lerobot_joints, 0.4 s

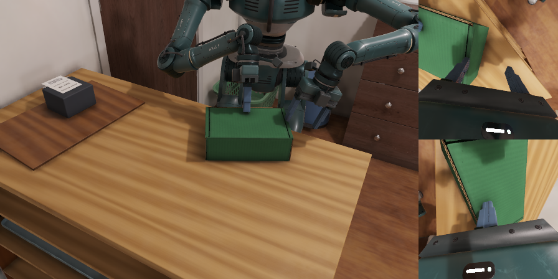R joints 42 18 -56 119 24 -106 145, 439 -40 95, 48 7 -87, 86 15 49, 0. L joints 77 46 -88 106 -95 69 -109, 450 124 78, 6 -30 -95, -20 93 -31, 80. Torso joints 396. Base. Camera 1357 -3 653, -79 -13 -59, -17 99 1
{"right_j1.pos": 42.1, "right_j2.pos": 17.8, "right_j3.pos": -55.8, "right_j4.pos": 118.5, "right_j5.pos": 24.0, "right_j6.pos": -106.3, "right_j7.pos": 145.2, "right_grip.pos": 0, "left_j1.pos": 77.5, "left_j2.pos": 46.0, "left_j3.pos": -88.1, "left_j4.pos": 106.4, "left_j5.pos": -94.6, "left_j6.pos": 68.5, "left_j7.pos": -108.8, "left_grip.pos": 73, "t1.pos": 395.9, "forward.pos": 0.0, "left.pos": 0.0, "turn_left.pos": 0.0}

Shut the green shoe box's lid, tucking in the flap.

{"right_j1.pos": 43.2, "right_j2.pos": 18.2, "right_j3.pos": -55.9, "right_j4.pos": 118.1, "right_j5.pos": 25.3, "right_j6.pos": -106.1, "right_j7.pos": 144.8, "right_grip.pos": 0, "left_j1.pos": 78.4, "left_j2.pos": 44.5, "left_j3.pos": -89.1, "left_j4.pos": 105.6, "left_j5.pos": -95.1, "left_j6.pos": 71.2, "left_j7.pos": -108.0, "left_grip.pos": 72, "t1.pos": 396.0, "forward.pos": 0.0, "left.pos": -0.1, "turn_left.pos": 0.0}
